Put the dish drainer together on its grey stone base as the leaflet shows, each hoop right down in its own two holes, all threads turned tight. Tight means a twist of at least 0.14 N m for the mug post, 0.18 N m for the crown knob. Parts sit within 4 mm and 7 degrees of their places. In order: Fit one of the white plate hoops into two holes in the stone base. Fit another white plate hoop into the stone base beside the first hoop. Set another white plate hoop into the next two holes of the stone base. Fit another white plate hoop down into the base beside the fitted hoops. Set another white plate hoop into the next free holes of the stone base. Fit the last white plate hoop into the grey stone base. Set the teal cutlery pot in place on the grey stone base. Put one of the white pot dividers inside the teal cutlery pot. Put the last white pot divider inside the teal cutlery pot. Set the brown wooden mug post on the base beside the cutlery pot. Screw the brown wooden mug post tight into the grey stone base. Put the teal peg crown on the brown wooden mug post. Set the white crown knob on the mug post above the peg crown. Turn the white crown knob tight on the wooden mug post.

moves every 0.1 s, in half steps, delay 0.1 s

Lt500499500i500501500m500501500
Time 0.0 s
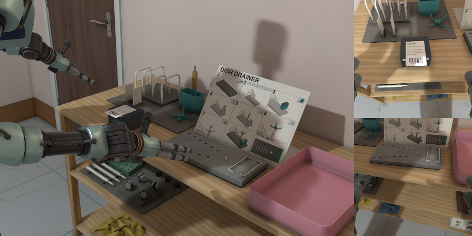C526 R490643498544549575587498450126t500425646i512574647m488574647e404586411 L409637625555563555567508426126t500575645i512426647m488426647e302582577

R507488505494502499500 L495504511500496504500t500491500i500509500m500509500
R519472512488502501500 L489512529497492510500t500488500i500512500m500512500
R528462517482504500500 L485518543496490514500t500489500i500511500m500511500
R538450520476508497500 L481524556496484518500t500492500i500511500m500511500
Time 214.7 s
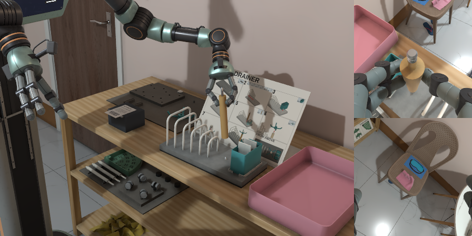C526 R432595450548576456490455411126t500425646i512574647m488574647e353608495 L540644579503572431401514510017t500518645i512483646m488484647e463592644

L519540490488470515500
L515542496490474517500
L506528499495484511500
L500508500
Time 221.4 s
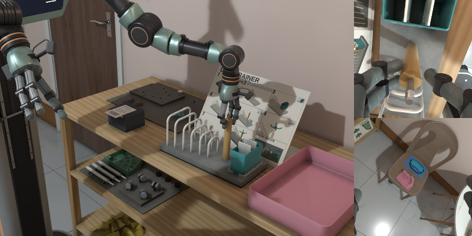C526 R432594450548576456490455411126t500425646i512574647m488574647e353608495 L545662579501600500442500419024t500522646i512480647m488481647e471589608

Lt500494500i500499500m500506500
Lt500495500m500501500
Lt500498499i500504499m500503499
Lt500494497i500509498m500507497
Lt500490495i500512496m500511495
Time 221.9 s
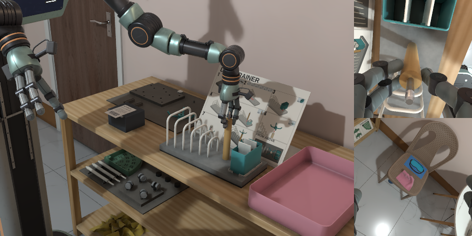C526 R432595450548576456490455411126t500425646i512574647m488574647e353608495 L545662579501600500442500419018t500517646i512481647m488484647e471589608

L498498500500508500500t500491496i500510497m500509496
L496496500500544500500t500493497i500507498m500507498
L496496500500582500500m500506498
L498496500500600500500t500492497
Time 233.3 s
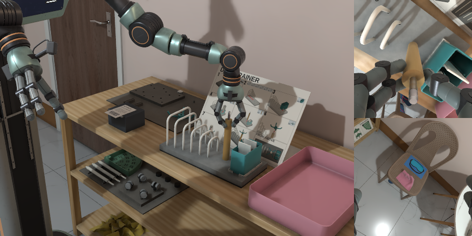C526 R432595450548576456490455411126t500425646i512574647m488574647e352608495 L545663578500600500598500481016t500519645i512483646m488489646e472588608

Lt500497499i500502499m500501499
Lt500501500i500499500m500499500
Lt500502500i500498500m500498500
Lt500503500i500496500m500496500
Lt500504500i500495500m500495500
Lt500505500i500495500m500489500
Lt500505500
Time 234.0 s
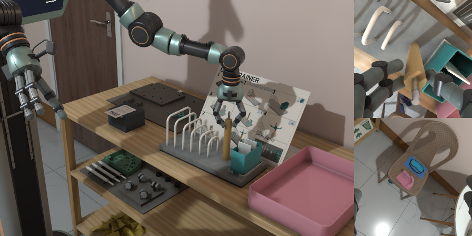C526 R432595450548576456490455411126t500425646i512574647m488574647e352608495 L545663579500600500598500482024t500523645i512479646m488485646e472588608

Lt500501500m500493501
Lt500499500
L496496500500492500500
L496496500500456500500
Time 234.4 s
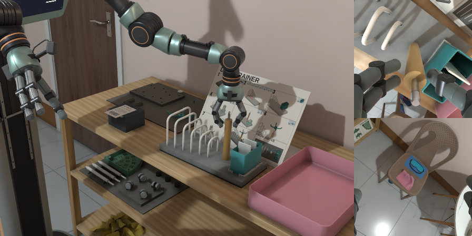C526 R432595450548576456490455411126t500425646i512574647m488574647e352608495 L545663579500600500598500482032t500526645i512477646m488477647e472588608

L498498502500416500500
L498498502500394500500
L498498502500392500500
L498498502500390500500
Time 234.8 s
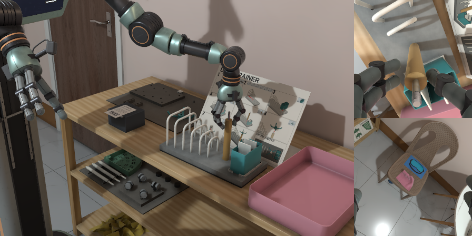C526 R432595450548576456490455411126t500425646i512574647m488574647e352608495 L545663579500600500590500543031t500525645i512477646m488477647e472588607

L498496502500392500500
L498496500500390500500
L496498500500390498500
L496498500500392498500
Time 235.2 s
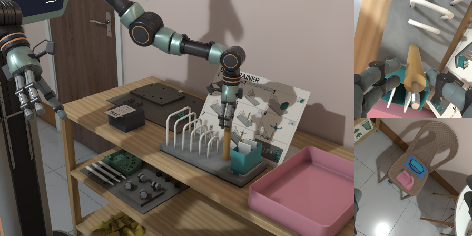C526 R432595450548576456490455411126t500425646i512574647m488574647e352608495 L545663579499600500532500595031t500525645i512477646m488477647e472588607

L496498502500392500500
L498496502500390500500
L498496502500390500500
L498498502500392500500
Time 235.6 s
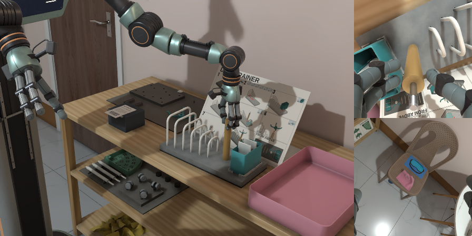C526 R432595450548576456490455411126t500425646i512574647m488574647e352608495 L545663579500600500454500589031t500525645i512477646m488477647e472588608

L498498502500392500500
L498496500500392500500
L496496500500390500500
L496498502500392498500
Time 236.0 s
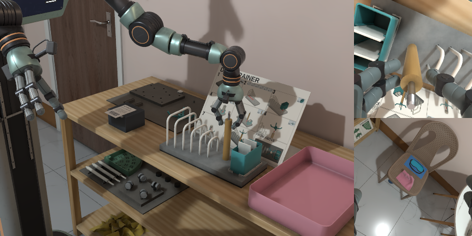C526 R432595450548576456490455411126t500425646i512574647m488574647e352608495 L545663579500600500404500529031t500525645i512477646m488477647e472588608

L496498502500390498500
L498498502500392500500
L498496500500390500500
L498496500500390500500
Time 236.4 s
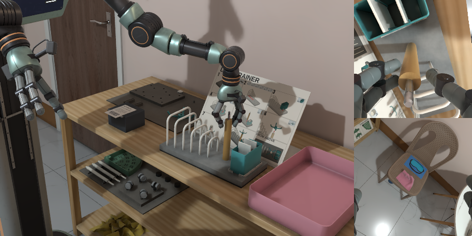C526 R432595450548576456490455411126t500425646i512574647m488574647e352608495 L545663579500600500413500450031t500525645i512477646m488477647e472589608

L498498500500392500500
L498498502500392498500
L498498502500394498500
L496498502500392500500
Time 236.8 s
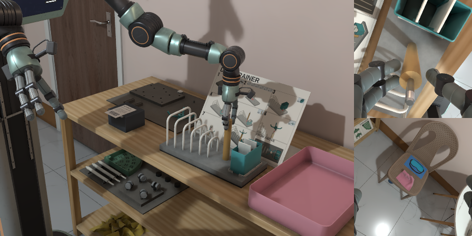C526 R432595450548576456490455411126t500425646i512574647m488574647e352608495 L545663579500600500476500403031t500525645i512477646m488477647e472588608

L498496500500398500500
L498498500500434500500
L498498502500476500500
L496498502
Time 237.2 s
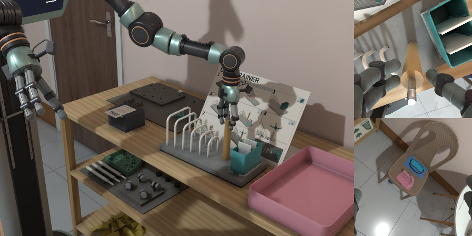C526 R432595450548576456490455411126t500425646i512574647m488574647e352608495 L545663579500600500533500406031t500525645i512477646m488477647e472588608

Lt500496500i500504500m500505500
Lt500495500m500506500
Lt500495500i500504500m500506500
Lt500495500i500504500m500506500
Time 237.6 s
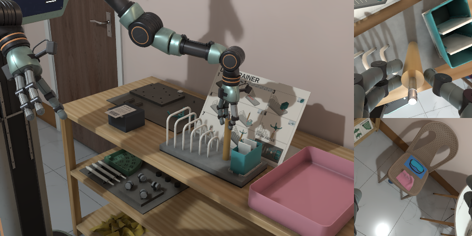C526 R432595450548576456490455411126t500425646i512574647m488574647e352608495 L545663579500600500534500406024t500521645i512480646m488481647e472588608

Lt500495500i500504500m500506500
Lt500499500i500504500m500506500
Lt500501500i500499500m500506500
Lm500506500
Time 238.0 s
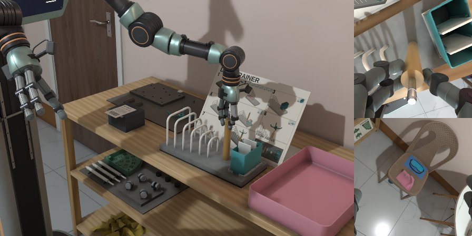C526 R432595450548576456490455411126t500425646i512574647m488574647e352608495 L545663579500600500534500406018t500519646i512482647m488487647e472588608

Lt500496499i500503499m500502499
Lt500491497i500506498m500504497
L498498500500508500500t500490497
L498496500500544500500i500506499m500505498
L498496502500584500500t500491497i500507498
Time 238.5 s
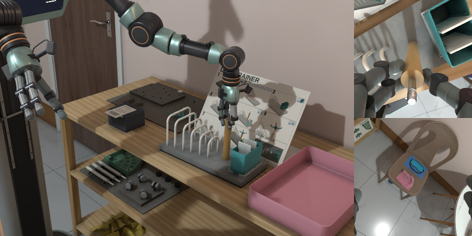C526 R432595450548576456490455411126t500425646i512574647m488574647e352608495 L545663579500600500528500404015t500517645i512482646m488489646e472588608

L498496502500604500500t500492497m500506498
L498496502500610500500
L498496500498608500500
L500496500498612500500t500492497i500508497
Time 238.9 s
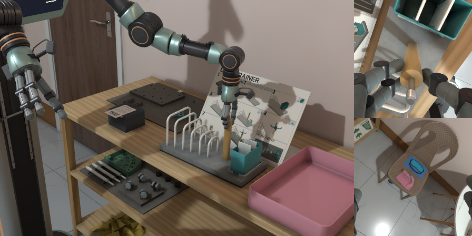C526 R432594450548576456490455411126t500425646i512574647m488574647e352608495 L544663579500600501455500411015t500517645i512482647m488488647e472588608

L500496498498612500500t500491496i500509497m500508497
L498496496498608500500t500489496i500510497
L498496496498610500500m500509497
L497496494500612500500
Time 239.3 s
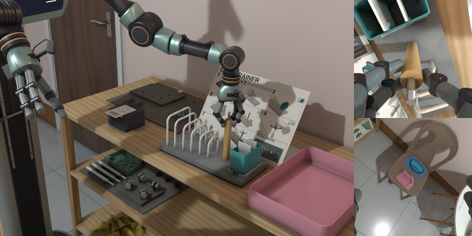C526 R432594450548576456490455411126t500425646i512574647m488574647e353608495 L545663580500600500404500471014t500517645i512482646m488488647e472588608

L497496494500608500500i500510497
L495496493498610500500
L495496493498612502500
L493496491500608502500
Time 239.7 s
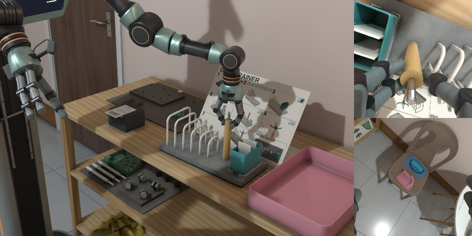C526 R432594450548576456490455411126t500425646i512574647m488574647e353608495 L545663580500600500413500550014t500517645i512482646m488489647e472588608

L491496491500608502500
L489496493500608502500
L489498493498610502500
L489498495498608502500
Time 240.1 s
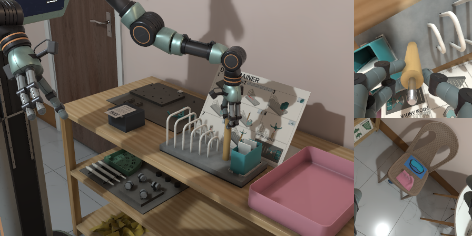C526 R432595450548576456490455411126t500425646i512574647m488574647e352608495 L546663579500600500475500597014t500517646i512483646m488489647e472588608

L487496494500610502500
L486498496500612500500
L486498496500608502500
L486498498500610502500
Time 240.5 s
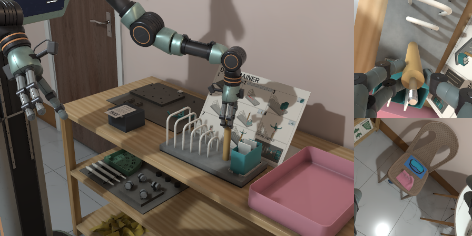C526 R432595450548576456490455411126t500425646i512574647m488574647e352608495 L546663579500600500553500585014t500518646i512484646m488490647e472588608

L488498501500608502500
L488498501500610500500
L490498503502612500500i500508497m500506497
L490498503502600502500
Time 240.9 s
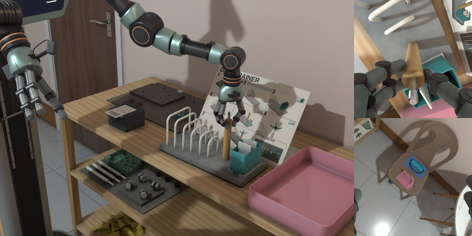C526 R432595450548576456490455411126t500425646i512574647m488574647e352608495 L545663578501600500598499521014t500518646i512484646m488490647e472588607

L492498503500566502500
hold
hold
hold
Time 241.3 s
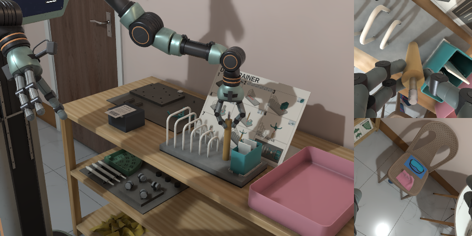C526 R432595450548576456490455411126t500425646i512574647m488574647e352608495 L545663578500600500598500482014t500518646i512484646m488490646e472588607

Lt500494498i500504499m500503499
Lt500499500i500501500m500501500
Lt500502500i500498500m500498500
Lt500503500i500497500m500497500
Lt500503500i500496500m500496500
Lt500506499i500493500m500488500
Li500496500
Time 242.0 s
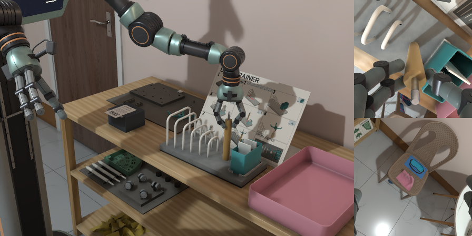C526 R432595450548576456490455411126t500425646i512574647m488574647e352608495 L545663579500600500598500482021t500522646i512481647m488487647e472588608

Li500497500
Lt500499500
hold
L498496500500476500500
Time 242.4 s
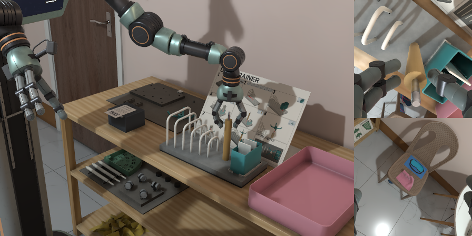C526 R432595450548576456490455411126t500425646i512574647m488574647e352608495 L545663579500600500598500482033t500527645i512477647m488477647e472588608

L498496500500434500500
L496498502500404500500
L496498502500394500500
L498498502502390500500
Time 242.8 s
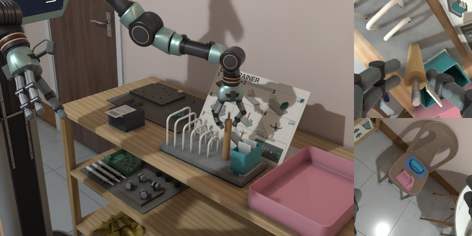C526 R432595450548576456490455411126t500425646i512574647m488574647e352608495 L545663579500600500597500523031t500525646i512477647m488476647e472588607

L498496502502390500500
L498496500500390498500
L498498502500390498500
L498498502500392500500
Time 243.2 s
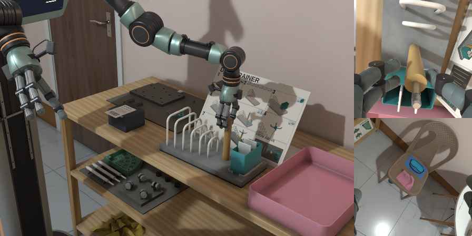C526 R432595450548576456490455411126t500425646i512574647m488574647e352608495 L545663579500600500550500587031t500525646i512477647m488476647e472588607

L496496502500392500500
L498496500500392500500
L498498502500390500500
L498498500500390498500
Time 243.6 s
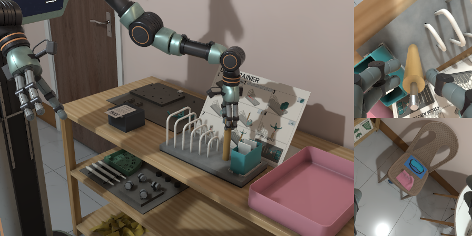C526 R432595450548576456490455411126t500425646i512574647m488574647e352608495 L545663579499600500473500596031t500525646i512477647m488476647e472588607

L496498502500390498500
L496498502500392500500
L498496502500392500500
L498496500500390500500
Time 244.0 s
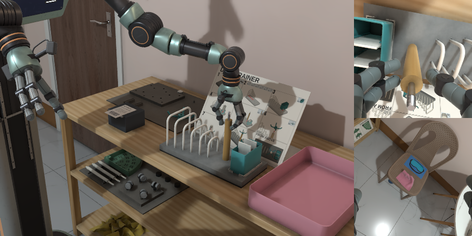C526 R432595450548576456490455411126t500425646i512574647m488574647e352608495 L545663579500600500412500548031t500525646i512477647m488476647e472588608

L496498500500392500500
L496498502500390498500
L498498502500392498500
L498498502500390500500
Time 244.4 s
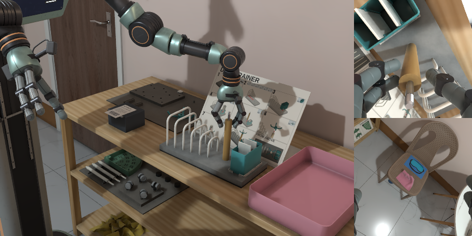C526 R432595450548576456490455411126t500425646i512574647m488574647e352608495 L545663579500600500405500469031t500525646i512477647m488476647e472588608

L498496500500392500500
L498496500500388500500
L496498500500390498500
L496498502500392498500
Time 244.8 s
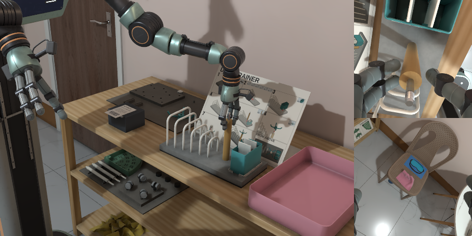C526 R432595450548576456490455411126t500425646i512574647m488574647e352608495 L545663579500600500457500410031t500525646i512477647m488476647e472588607

L496498502500392500500
L498496502500414500500
L498496502500456500500
L498498502
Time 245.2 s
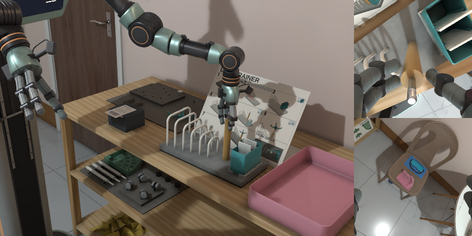C526 R432595450548576456490455411126t500425646i512574647m488574647e352608495 L545663579500600500529500404031t500525646i512477647m488476647e472588608

hold
Lt500495500i500505500m500505500
hold
Lt500495500i500505500m500505500
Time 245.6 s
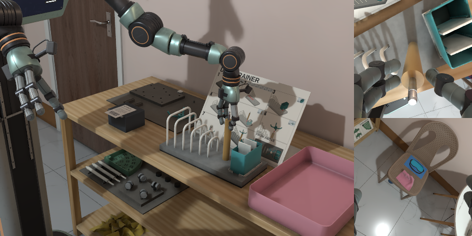C526 R432595450548576456490455411126t500425646i512574647m488574647e352608495 L545663579500600500534500406030t500524646i512477647m488477647e472588608

Lt500495500i500505500m500505500
Lt500495500i500505500m500505500
Lt500500499i500502500m500505500
Lt500501500i500500499m500505500
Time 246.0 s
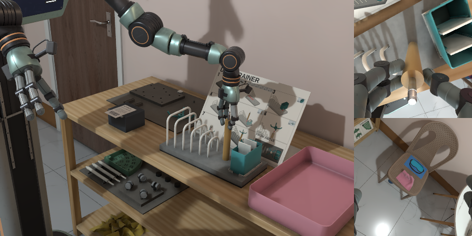C526 R432595450548576456490455411126t500425646i512574647m488574647e352608495 L545663579500600500534500406019t500519646i512482647m488483647e472588608

Li500500499m500505500
Lm500505500
Lt500497499i500502499m500501499
Lt500493497i500505498m500503498
Lt500490496i500507498m500505497
L498496500500524500500t500491497
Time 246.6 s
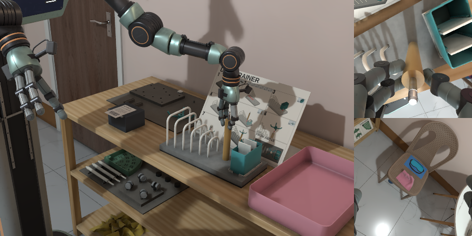C526 R432595450548576456490455411126t500425646i512574647m488574647e352608495 L545663579500600500534500406016t500519645i512483646m488488646e472588608

L498496500500564500500
L498496502500592500500
L498496502498604500500i500507498
L498496500498604500500t500493498
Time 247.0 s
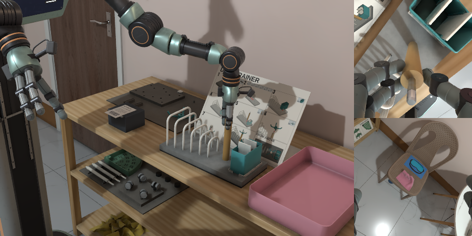C526 R432594450548576456490455411126t500425646i512574647m488574647e352608495 L544663579500600500485500401015t500518645i512483646m488488646e472588607

L498496500500604500500
L498496498500604500500t500493497m500506498
L498496498498606500500t500491497i500509498m500507498
L498496496498606500500t500490496i500510497m500508497
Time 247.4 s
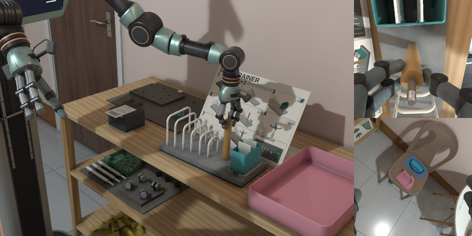C526 R432594450548576456490455411126t500425646i512574647m488574647e352608495 L545663579500600500421500439015t500517645i512483646m488488646e472588608

L496496496498604500500
L497496494500604500500
L495498493500606500500
L495496493500606500500
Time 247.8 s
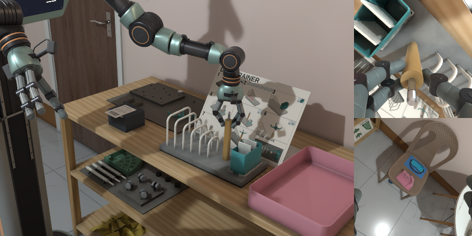C526 R432594450548576456490455411126t500425646i512574647m488574647e353608495 L545663580500600500401500511015t500517645i512483646m488488646e472588608

L493496493498606502500
L493496493498604502500
L491496493500604502500
L491496493500604500500
